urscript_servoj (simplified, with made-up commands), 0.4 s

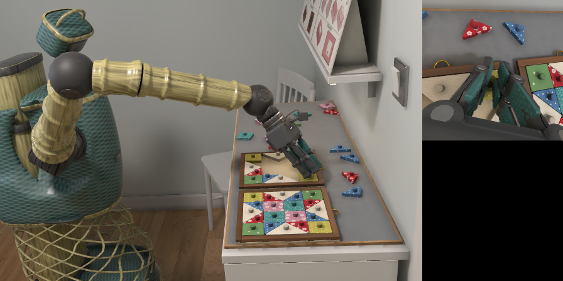R joints 144 36 27 92 -82 -46 61, 915 -384 52, 59 -18 -79, -30 -96 0, 12. Torso joints 349. Base. Camera 904 -1588 629, -19 91 -37, 98 17 -9
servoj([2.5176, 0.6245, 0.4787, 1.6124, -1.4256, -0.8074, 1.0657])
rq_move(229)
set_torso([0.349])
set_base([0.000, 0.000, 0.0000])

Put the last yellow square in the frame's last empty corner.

servoj([2.5162, 0.6249, 0.4781, 1.6125, -1.4265, -0.8058, 1.0664])
rq_move(199)
set_base([0.000, 0.000, -0.0001])
